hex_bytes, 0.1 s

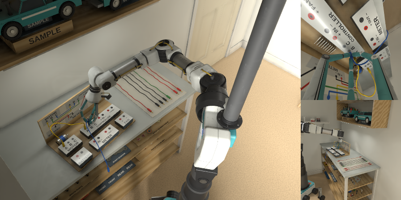R -285 1223 959, -22 94 -27, -29 -32 -90, 7, tips 0 -8 199, 9 5 199, -9 6 199. Base. Camera 2107, 3 73 68, 100 -4 0

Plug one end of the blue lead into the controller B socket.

800800800800800800FFF800800800800800800800800800800800800
